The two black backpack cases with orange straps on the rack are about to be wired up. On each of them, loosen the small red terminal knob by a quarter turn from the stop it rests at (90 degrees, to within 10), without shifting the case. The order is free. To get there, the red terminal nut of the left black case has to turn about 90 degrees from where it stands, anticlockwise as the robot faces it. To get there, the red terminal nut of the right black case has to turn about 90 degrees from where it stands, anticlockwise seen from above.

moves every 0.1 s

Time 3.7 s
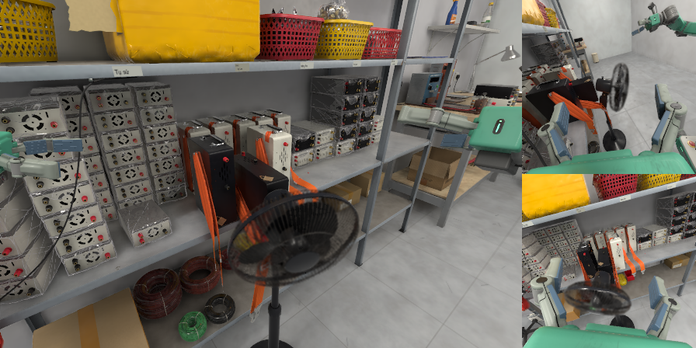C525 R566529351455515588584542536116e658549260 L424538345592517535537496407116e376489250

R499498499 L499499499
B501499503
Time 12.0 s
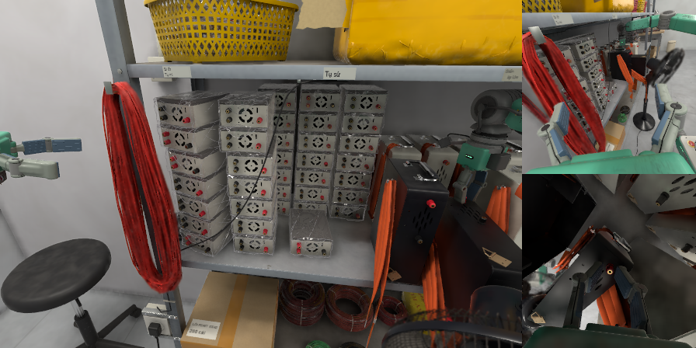C525 R625580384500600500596500527013e632527299 L423538344592517535537495407116e376489249

hold
hold
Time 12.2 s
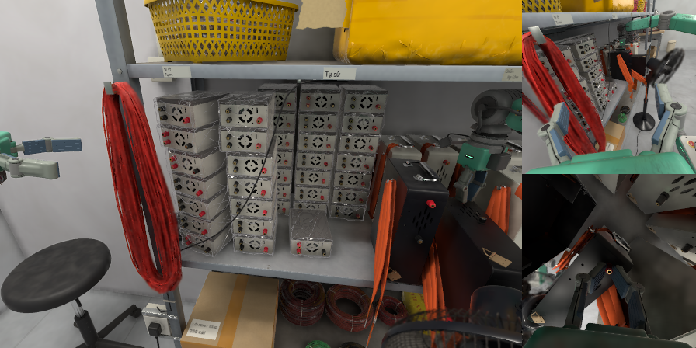C525 R625581384500600500596500527011e632527299 L423538344592517535537495407116e376489249

hold
hold
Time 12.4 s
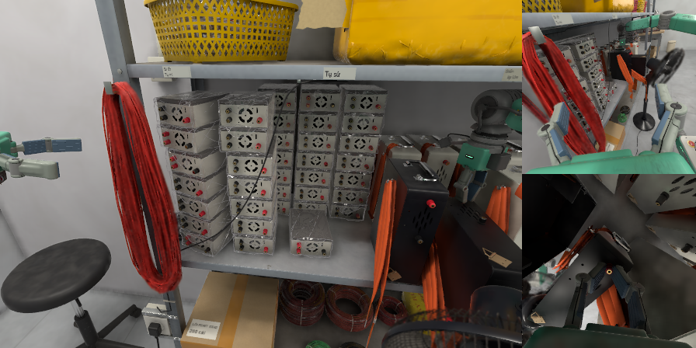C525 R625581384500600500596500527011e632527299 L423538344592517535537495407116e376489249

R499499498500499500500
R500499498500497500500
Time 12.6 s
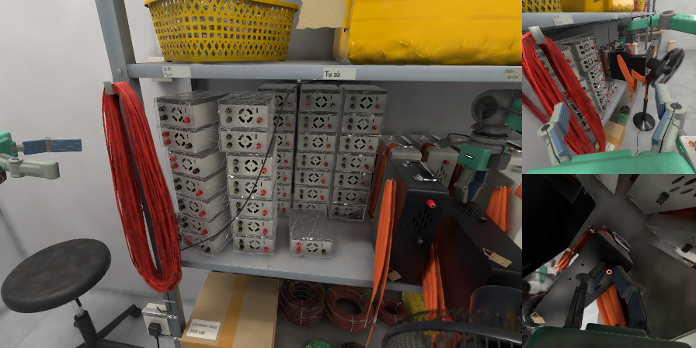C525 R625581384500600500596501528011e632527299 L423538344592517535537495407116e376489249

R500500499500493499500
R500500499500487499500
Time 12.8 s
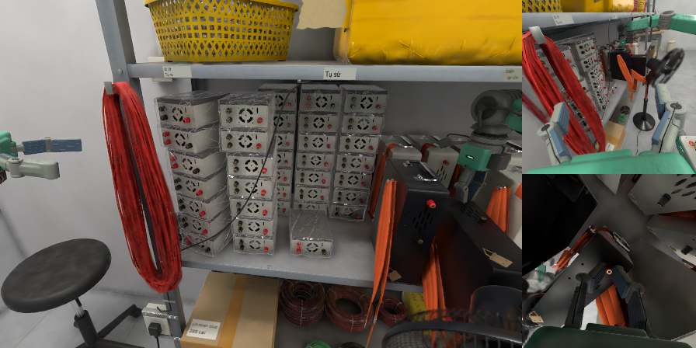C525 R625581384500600500595500531011e632527299 L423538344592517535537495407116e376489249

R500500499500478500500
R500500498500471500500
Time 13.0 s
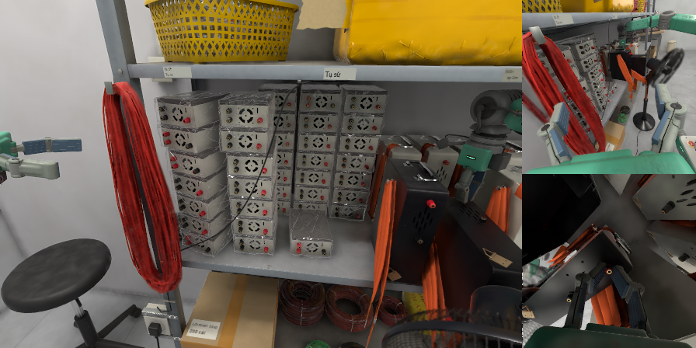C525 R625581384500600500590500544011e632527299 L424538344592517535537495407116e376489249

R500500498500467500500
R500500498500467500500
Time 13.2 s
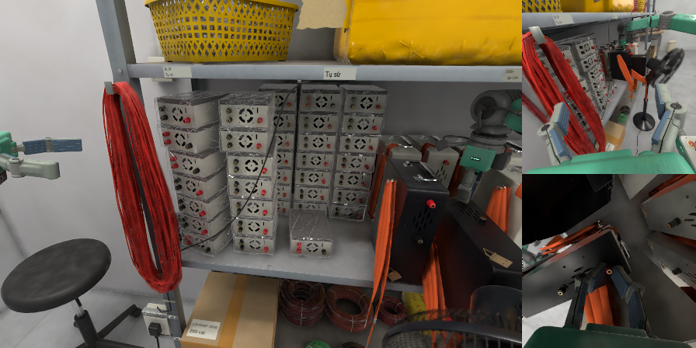C525 R625581384500600500577500563011e632527299 L424538344592517535537495407116e376489249

R500500498500467500500
R500500498500466500500
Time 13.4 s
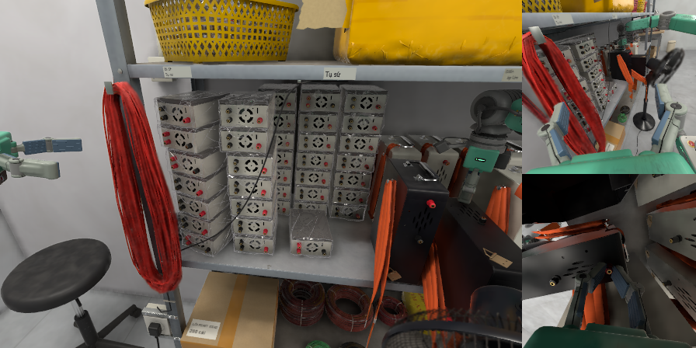C525 R626581384500600500561500580011e632528299 L424538344592517535537495407116e376489249

R500500498500466500500
R500500498500466500500
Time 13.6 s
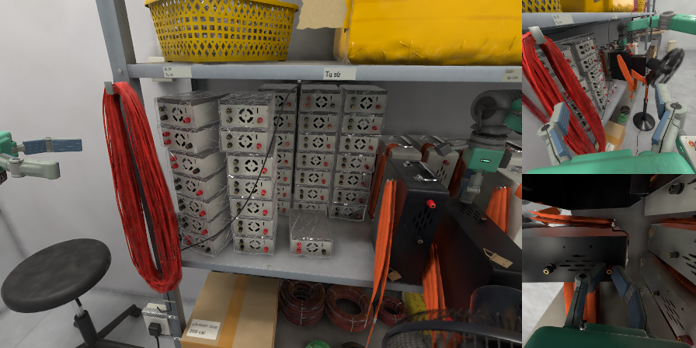C525 R626581384500600500540500592011e633528299 L424538344592517535537495407116e376489249

R500500498500467500500
R500500498500467500500
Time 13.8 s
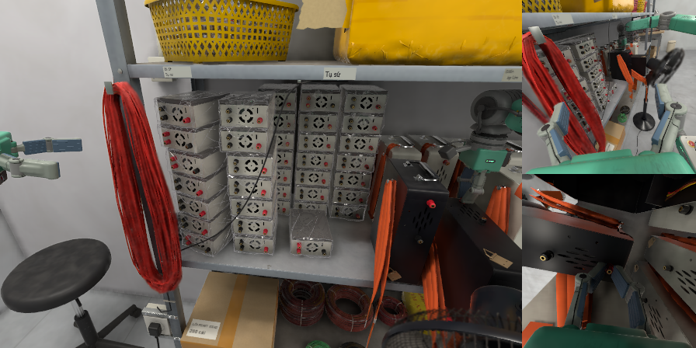C525 R626581384500600500517500599011e633528299 L424538344592517535536495407116e376489249

R499500498500469500500
R499500498500472500500
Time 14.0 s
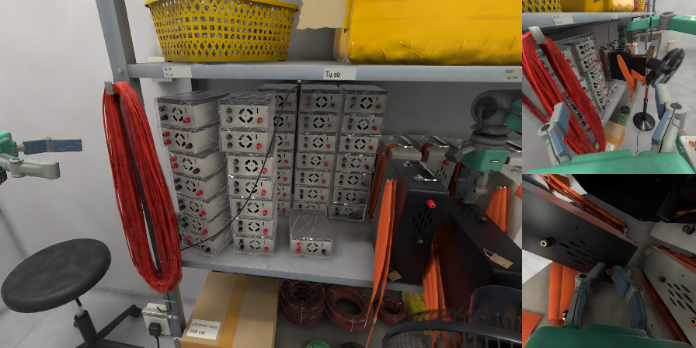C525 R626581384500600500495500600011e633528299 L424538344592517535536495407116e376489249

R500500499500478500500
R500500499500483500500
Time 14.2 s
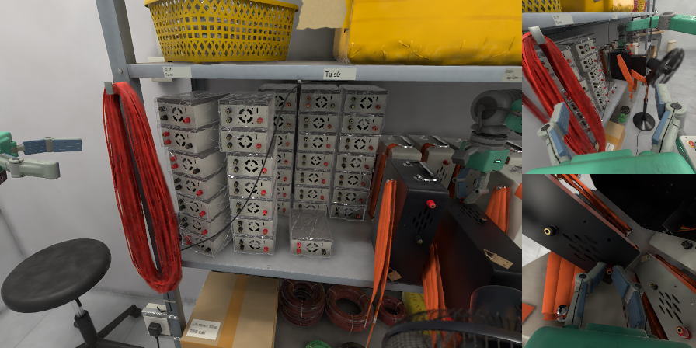C525 R626581384500600500478500598011e633528299 L424538344592517535536495407116e376489249

R500500499500491500500
hold
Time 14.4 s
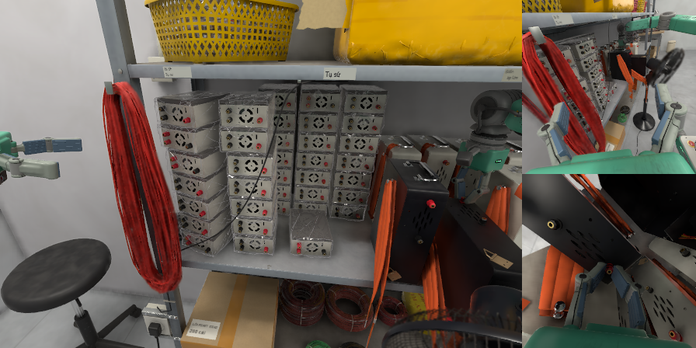C525 R626581384500600500471500596011e633528299 L424538344592517535537495407116e376489249

hold
R500500498500500500514
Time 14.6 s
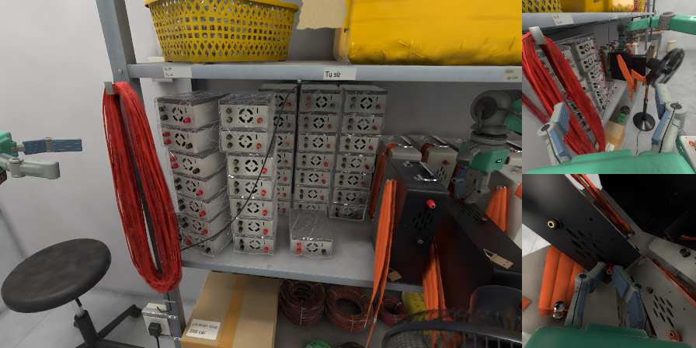C525 R626581384500600500470500596011e633528299 L424538344592517535537495407116e376489249

hold
hold
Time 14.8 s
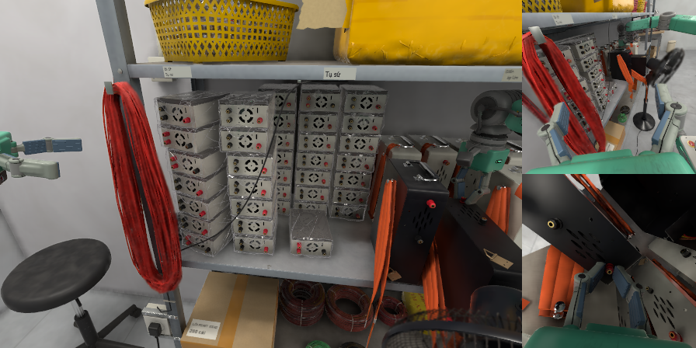C525 R626581384500600500471500596024e633528299 L424538344592517535537495407116e376489249

hold
R499497499
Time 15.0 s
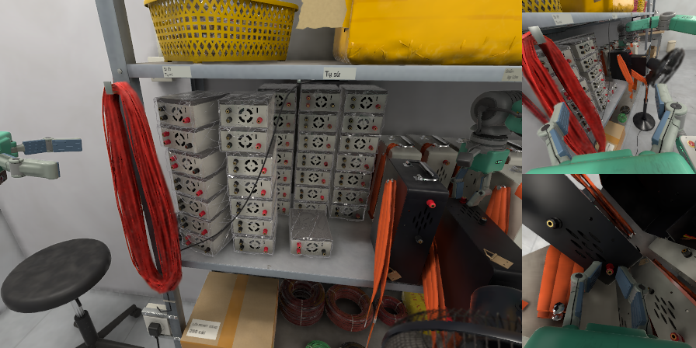C525 R626581384500600500471500596026e633529299 L424538344592518535536495407116e376489249

hold
hold
hold
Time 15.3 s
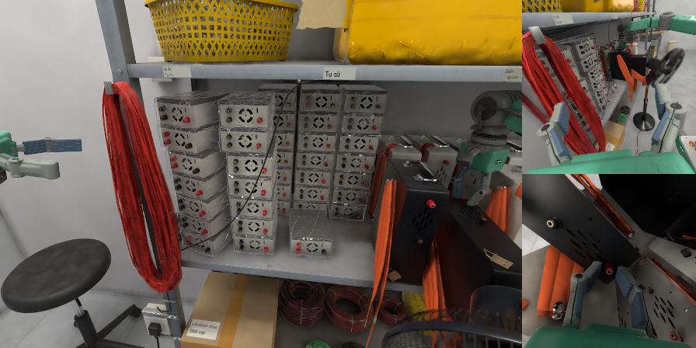C525 R626581384500600500471500596026e633529299 L424538344592517535537495407116e376489249

R499497498505501499500
R499496498510502498500
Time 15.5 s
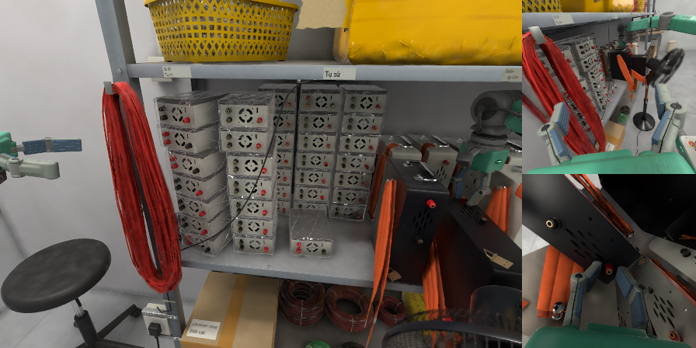C525 R625581384501600502471498596026e634529298 L423538344592517535537495407116e376489249

R499494497513504498500
R498493497514507499500
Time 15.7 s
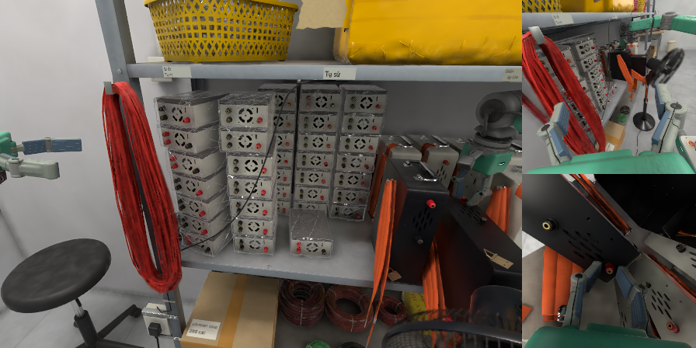C525 R625580384503599511473490596026e638529294 L423538344592517535536495407116e376489249

R497493496514509500500
R496494495513510502500
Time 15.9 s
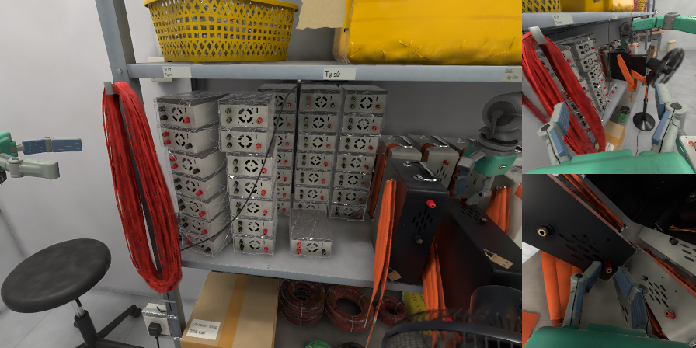C525 R625579383504598521479480596026e642530289 L423538344592517535536495407116e376489249

R495494494512511503500
R495493493511513504500
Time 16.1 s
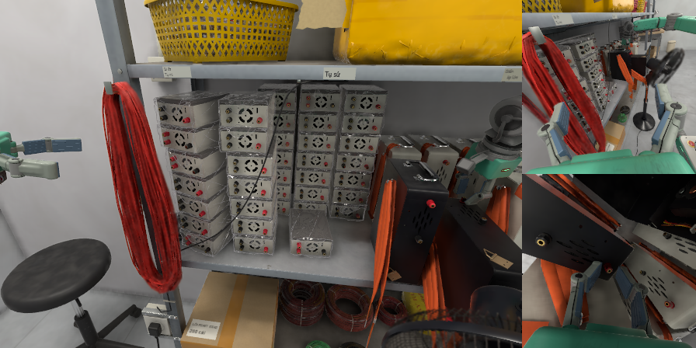C525 R624578383504596529487472595026e645532285 L423538344592517535536495407116e376489249

R494492491511515506500
R492492488510516507500
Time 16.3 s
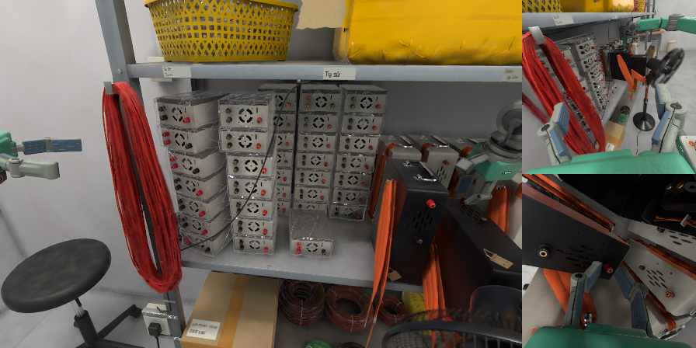C525 R623577381504593536499464593026e648534281 L423538344592517535536495407116e376489249

R491492485510517509500
R489491483509519510500
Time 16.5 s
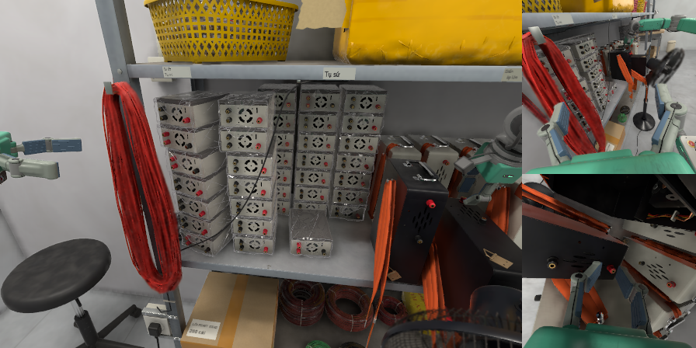C525 R621576378503590542512457590026e650536277 L423538344592517535536495407116e376489249

R488491481509521512500
R487490479509522513500
